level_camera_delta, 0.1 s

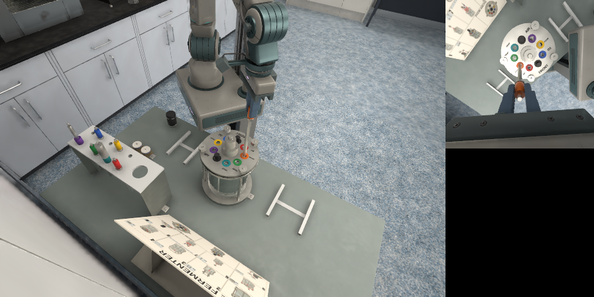R 91 414 480, 0 100 0, -27 0 96, 17. Base. Camera 840, 2 77 64, 100 -3 0

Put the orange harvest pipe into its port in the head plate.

R500505501500500500484 B500500500
